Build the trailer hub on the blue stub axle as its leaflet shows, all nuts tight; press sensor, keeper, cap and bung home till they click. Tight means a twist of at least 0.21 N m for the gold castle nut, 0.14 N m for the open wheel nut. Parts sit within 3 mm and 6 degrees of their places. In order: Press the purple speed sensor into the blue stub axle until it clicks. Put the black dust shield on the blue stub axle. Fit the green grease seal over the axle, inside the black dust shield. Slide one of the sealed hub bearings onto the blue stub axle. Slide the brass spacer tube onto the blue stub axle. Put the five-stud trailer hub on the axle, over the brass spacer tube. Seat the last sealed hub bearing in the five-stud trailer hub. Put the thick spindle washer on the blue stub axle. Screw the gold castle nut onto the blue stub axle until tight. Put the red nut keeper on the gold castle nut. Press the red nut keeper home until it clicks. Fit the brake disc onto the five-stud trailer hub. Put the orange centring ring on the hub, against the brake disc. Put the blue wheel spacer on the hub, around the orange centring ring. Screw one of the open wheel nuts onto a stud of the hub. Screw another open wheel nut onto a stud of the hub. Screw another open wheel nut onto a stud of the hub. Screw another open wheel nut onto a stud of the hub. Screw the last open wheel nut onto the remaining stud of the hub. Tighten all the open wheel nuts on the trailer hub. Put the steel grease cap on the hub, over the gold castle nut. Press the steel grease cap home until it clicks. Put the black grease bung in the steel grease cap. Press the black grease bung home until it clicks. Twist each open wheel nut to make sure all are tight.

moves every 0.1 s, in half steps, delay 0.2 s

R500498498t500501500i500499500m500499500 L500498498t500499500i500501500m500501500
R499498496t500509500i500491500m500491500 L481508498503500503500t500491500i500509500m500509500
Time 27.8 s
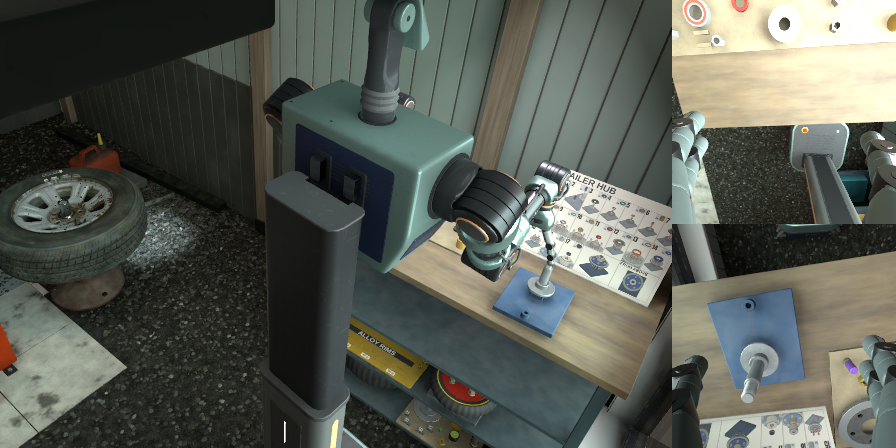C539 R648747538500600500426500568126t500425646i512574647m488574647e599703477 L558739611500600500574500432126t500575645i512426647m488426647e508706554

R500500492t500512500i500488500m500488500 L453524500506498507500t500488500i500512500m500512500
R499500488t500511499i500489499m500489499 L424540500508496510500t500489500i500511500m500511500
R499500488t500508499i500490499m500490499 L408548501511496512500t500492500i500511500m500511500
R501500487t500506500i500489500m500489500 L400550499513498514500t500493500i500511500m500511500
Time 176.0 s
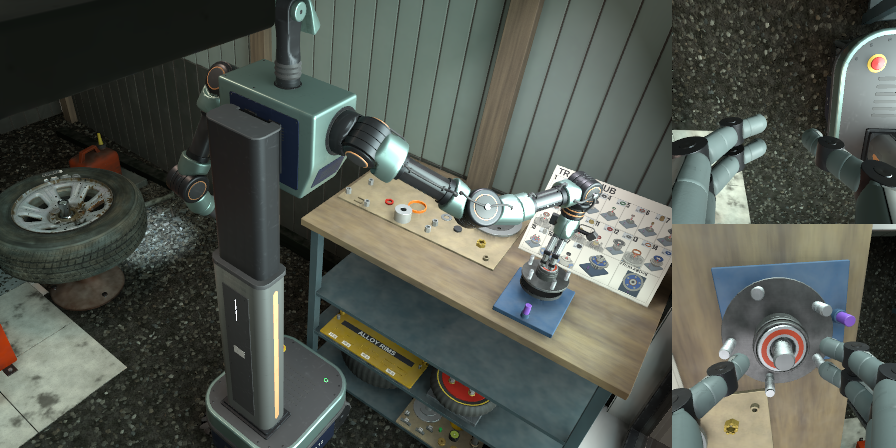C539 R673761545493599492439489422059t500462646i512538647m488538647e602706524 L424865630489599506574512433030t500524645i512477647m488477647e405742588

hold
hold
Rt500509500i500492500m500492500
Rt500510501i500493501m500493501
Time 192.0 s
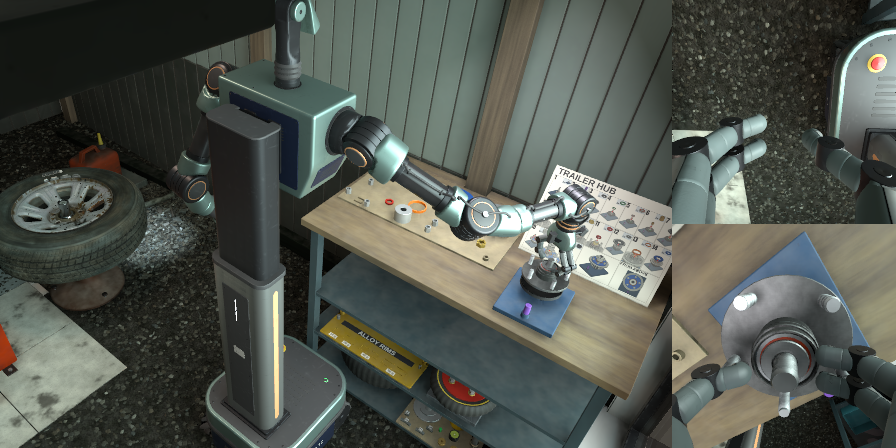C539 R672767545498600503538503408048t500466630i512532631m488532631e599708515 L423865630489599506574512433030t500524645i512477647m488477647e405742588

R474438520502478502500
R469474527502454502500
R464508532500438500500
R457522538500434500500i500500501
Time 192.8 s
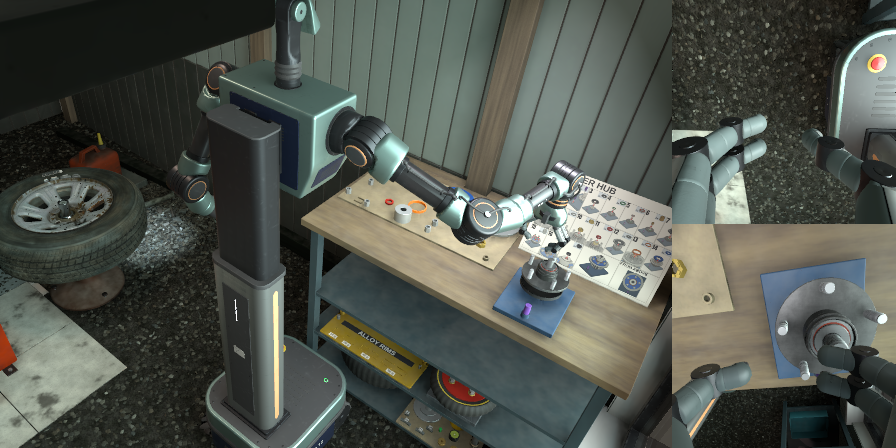C539 R662756554497600502580504440049t500466630i512533631m488532631e598706510 L424865630489599506574512433030t500524645i512477647m488477647e405742588

R459526548500432502500
R464526549502432502500
R466526550502432500500
R468528552502430498500
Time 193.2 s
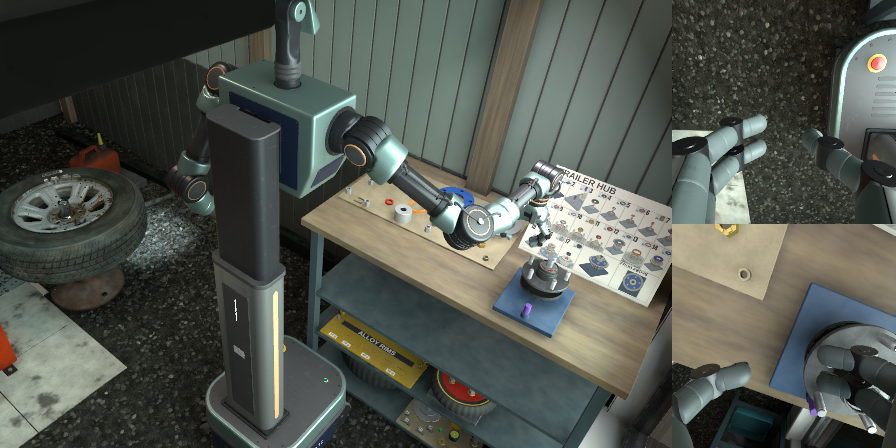C539 R653762564496600500599504486049t500466630i512533632m488532631e595713513 L423865630489599506574512433030t500524645i512477647m488477647e405742588

R473526553502432498500
R475524555502434500500
R478526558500432500500
R482526559502432498500
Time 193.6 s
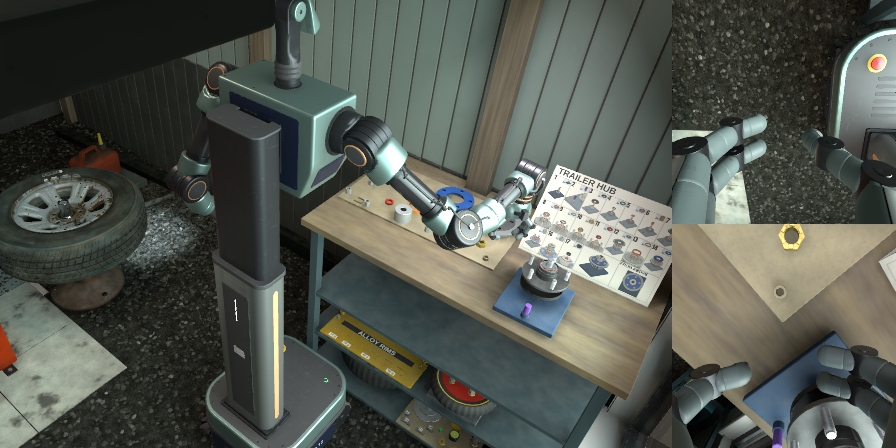C539 R647768575497600500594503534049t500466630i512533632m488532631e591721522 L423865630489599506574512433030t500524645i512477647m488477647e405742588

R484526559502432498500
R486526560502432498500
R488524558502430498500
R490520547502432498500
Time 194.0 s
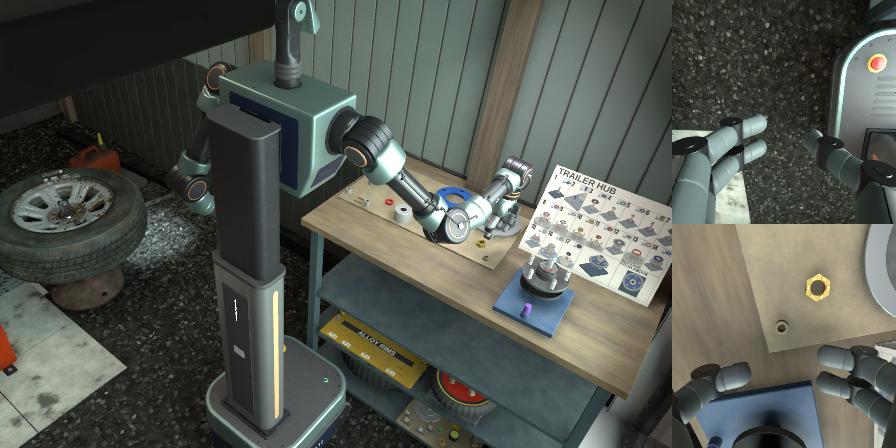C539 R644774587497600499566502575049t500466630i512533632m488532631e587728535 L423865630489599506574512433030t500524645i512477647m488477647e405742588

R489522543502430498500
R490528539502432498500
R493538532502438500500
R494548522502448500500
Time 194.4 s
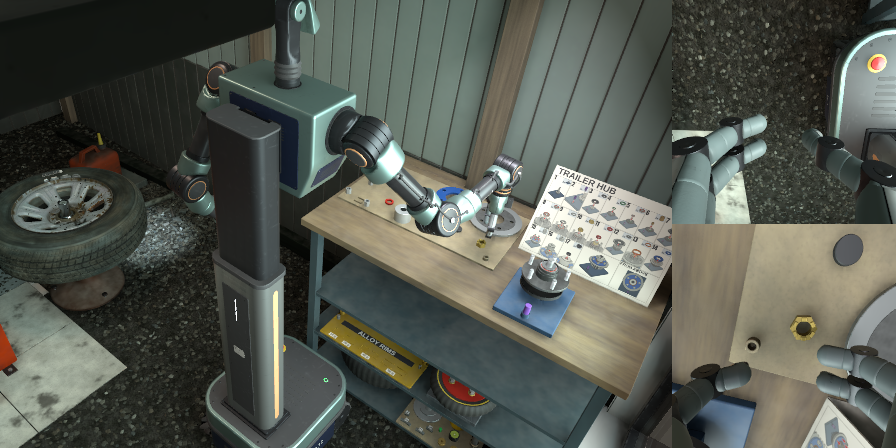C539 R642780598499600499522501598049t500466630i512533632m488532631e584730546 L423865630489599506574512433030t500524645i512477647m488477647e405742588

R496540511502466498500
R497520503500484498500
hold
hold
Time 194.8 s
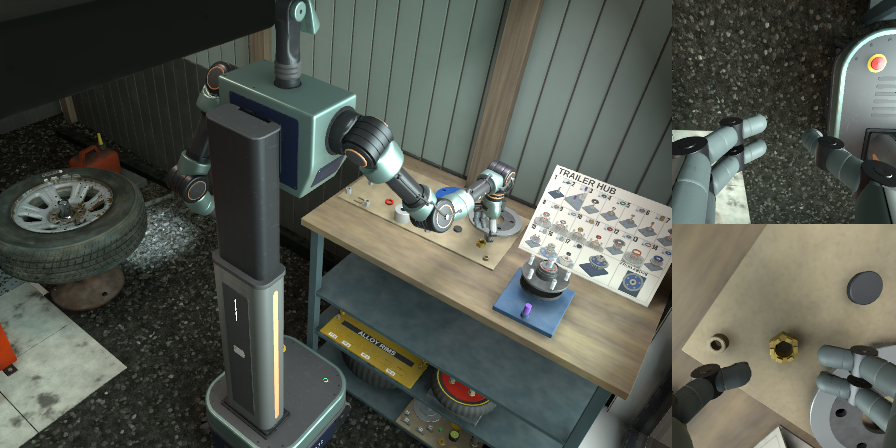C539 R641789604500600500485500599049t500466630i512533632m488532631e581732551 L423865630489599506574512433030t500524645i512477647m488477647e405742588

hold
hold
hold
R499500496
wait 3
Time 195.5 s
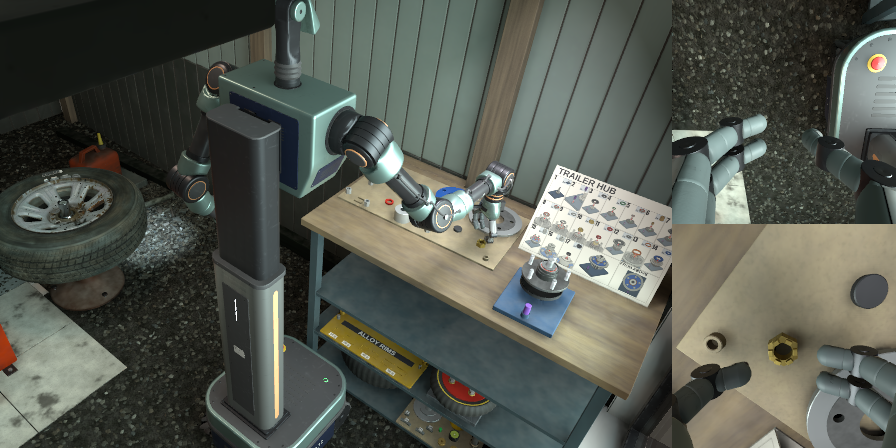C539 R641790604500600499483501599049t500466630i512533632m488532631e581732552 L423865630489599506574512433030t500524645i512477647m488477647e405742588

R502520500502500500500t500501500m500499500
R504544499502498502500t500503500i500498500m500498500
R502556498t500500501i500499500m500499500
R502546498t500502500i500498500m500498500
